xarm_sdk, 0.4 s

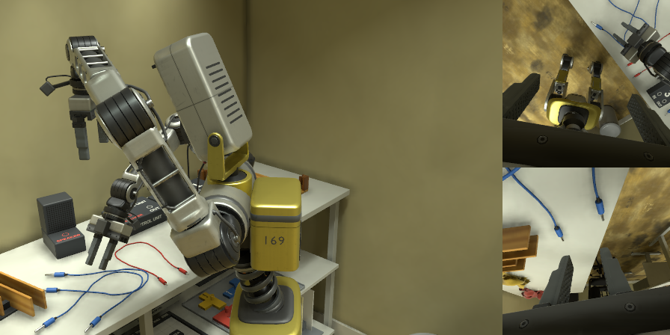R 418 -93 949, 27 55 -79, -93 37 -6, 35. L 341 18 1321, 0 0 -100, 0 -100 0, 110. Base. Camera -96 1096 1688, 7 -93 -35, -100 -8 0
right.set_servo_cartesian([418.0, -93.4, 948.5, -175.7, 37.8, -108.9])
right.set_gripper_position(270)
left.set_servo_cartesian([341.4, 17.7, 1321.3, 180.0, 0.0, -0.1])
left.set_gripper_position(850)
base.move(0.0, 0.0, 0.0)

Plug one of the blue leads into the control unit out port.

right.set_servo_cartesian([408.2, -45.9, 896.2, -179.1, 37.8, -110.5])
left.set_servo_cartesian([341.2, 17.8, 1321.4, 180.0, 0.0, 0.0])
base.move(-0.1, 0.0, 0.0)
